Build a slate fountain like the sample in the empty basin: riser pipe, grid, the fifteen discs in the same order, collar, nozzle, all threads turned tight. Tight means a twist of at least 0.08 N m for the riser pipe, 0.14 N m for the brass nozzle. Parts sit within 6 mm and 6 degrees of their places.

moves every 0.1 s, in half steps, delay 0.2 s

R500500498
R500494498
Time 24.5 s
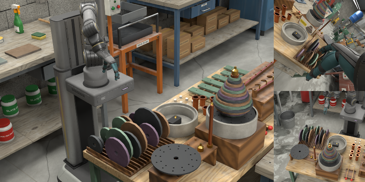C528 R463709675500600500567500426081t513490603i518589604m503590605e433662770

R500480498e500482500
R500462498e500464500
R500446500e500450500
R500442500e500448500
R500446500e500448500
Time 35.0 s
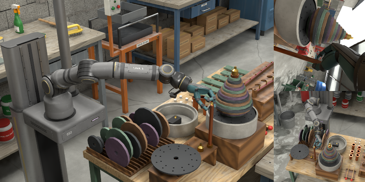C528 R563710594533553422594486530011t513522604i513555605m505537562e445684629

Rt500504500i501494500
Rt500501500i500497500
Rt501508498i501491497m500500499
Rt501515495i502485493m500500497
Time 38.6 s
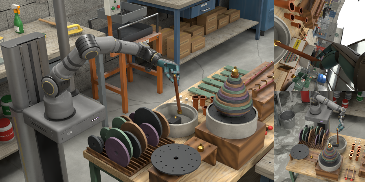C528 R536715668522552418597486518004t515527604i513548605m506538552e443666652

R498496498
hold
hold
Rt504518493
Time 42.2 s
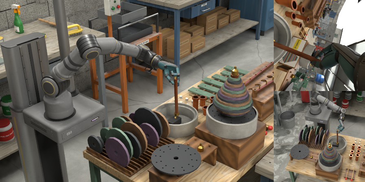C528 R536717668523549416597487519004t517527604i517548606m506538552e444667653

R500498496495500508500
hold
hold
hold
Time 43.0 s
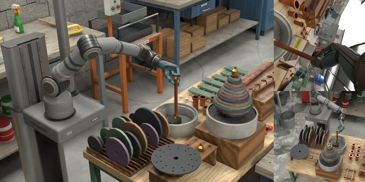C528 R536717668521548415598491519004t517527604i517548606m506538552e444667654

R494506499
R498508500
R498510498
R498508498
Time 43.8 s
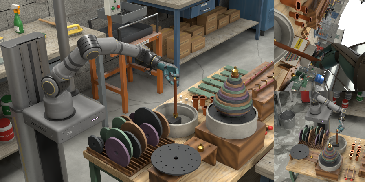C528 R536719668521548415598490519004t516527604i517548606m506538552e445667654

hold
Ri503483493
R496496498
R494494497t498518493
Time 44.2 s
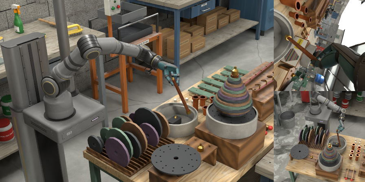C528 R536718668521548415598491519003t521527604i513548605m506538552e444667654

R492494497t497518494i502482492
R490496497
R488498497
R486498495
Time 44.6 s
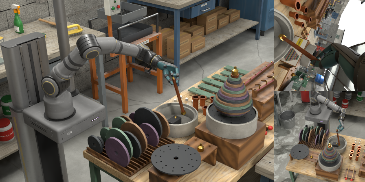C528 R535718668521548415598491519003t519528604i513548605m506538552e444667654

R486498495t498517493
R486498495
R486498497
R486498497t497517494
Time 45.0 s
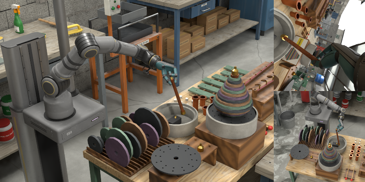C528 R533718667521548415598491519003t519528604i513549606m506538552e442665654

R488498497
R488498497
R490498497t497518494
hold
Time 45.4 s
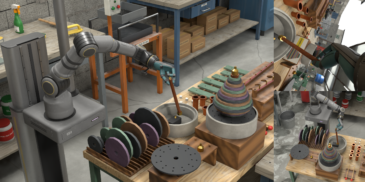C528 R531718667521548415598491519003t517527604i513548606m506538552e441664653

hold
hold
R506498499500500504500
R516498500499500510500
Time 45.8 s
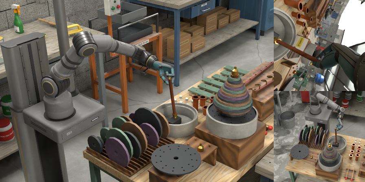C528 R530718667521548415598491519004t515527605i513548606m506538552e440663653

R524498500501500514500
R528498501500500516500
R524500502500500516500
R520500500499500514500t499518493
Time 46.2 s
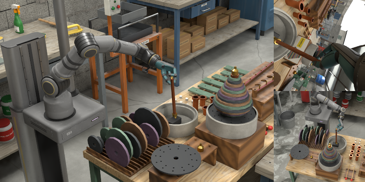C528 R533718667518549415598497519004t515527605i513549606m506538552e442665654

R512500499
hold
hold
hold
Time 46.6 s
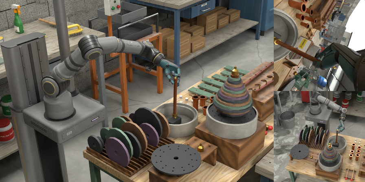C528 R536718668514550414598504519004t514527604i513549606m506538552e445668654

R498498500504500498500
R498498500507500495500
R498498498507500495500
R500498496507500495500
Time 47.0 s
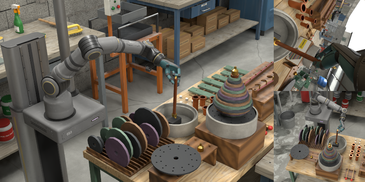C528 R536718668515550415598503519004t514527604i513549606m506538552e446668654

R500498498
hold
hold
hold
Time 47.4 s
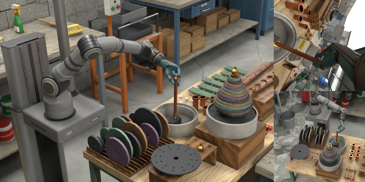C528 R537718668516553417598500519004t514527604i513549606m506538552e445667654

hold
R502498496
R504500496
R504504496
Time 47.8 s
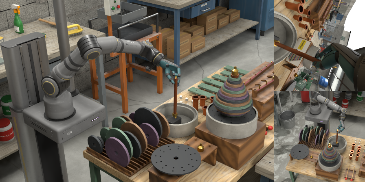C528 R537718668516553417598500519004t514527604i513549606m506538552e445667654

R502508496
R500510496t499518493i504481491
R498510498
hold
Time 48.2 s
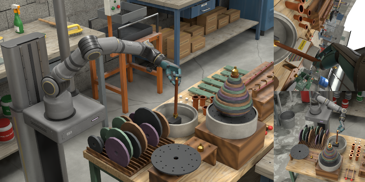C528 R537719668516553417598500519004t514527604i513549606m506538552e445668654

R500498498
hold
hold
hold
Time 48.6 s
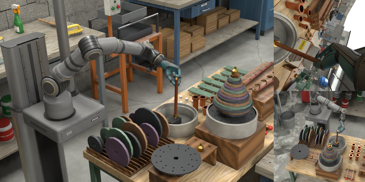C528 R537719668516553417598500519004t512527604i513548605m506538552e446668654

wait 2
R498498498
hold
R498496498
hold
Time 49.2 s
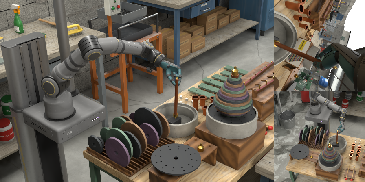C528 R538719668516553417598500519004t513527604i513548605m506538552e446668654

R500498500
R500502500
R498506500
R498508498
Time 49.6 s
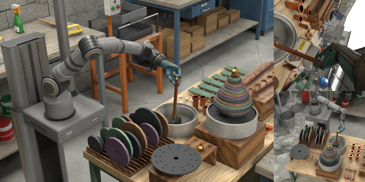C528 R538719668516553417598500519004t513527604i513548605m506538552e446668654

R498510498
R500498498
hold
Rt504518493i504482492
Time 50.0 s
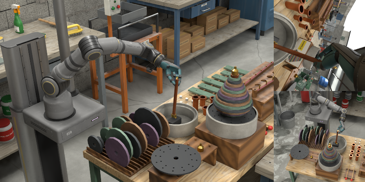C528 R538720668517553417598500519004t511527604i513548605m506538552e446668654

hold
hold
hold
R500498498
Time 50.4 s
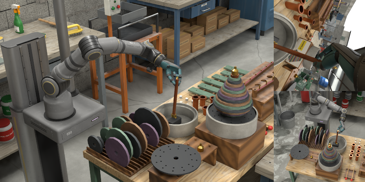C528 R538719668516553417598500519004t512527604i513548605m506538552e446668654

R500496498
R504494498
R506496501
hold
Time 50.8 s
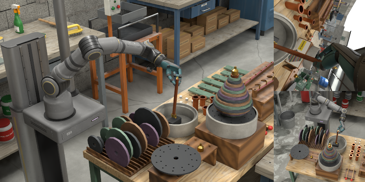C528 R538719668516553417598500519004t513527604i513548605m506538552e446668654

hold
hold
hold
hold
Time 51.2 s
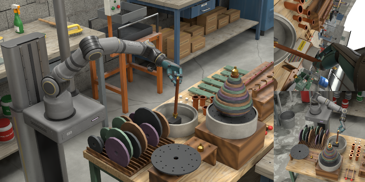C528 R539719669516553417598500519004t513527604i513548605m506538552e446669655

hold
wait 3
R500496498
R502494496
hold
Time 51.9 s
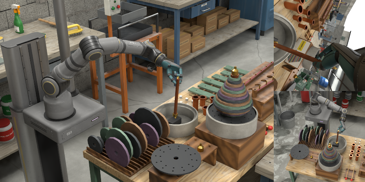C528 R539719669516553417598500519004t513527604i513548605m506538552e446669655

hold
R498498498
hold
hold
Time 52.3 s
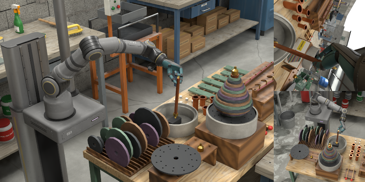C528 R539718668516553417598500519004t513527604i513548605m506538552e446669655

hold
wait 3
R492498497500500496500
R486498497501500492500
R484498494501500490500
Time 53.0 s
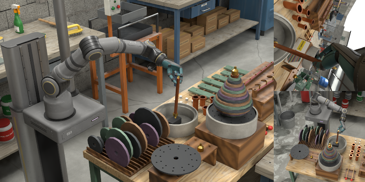C528 R539718668516553417598500519004t513527604i513548605m506538552e446669655

R484498494503500490500
hold
R494498497
hold
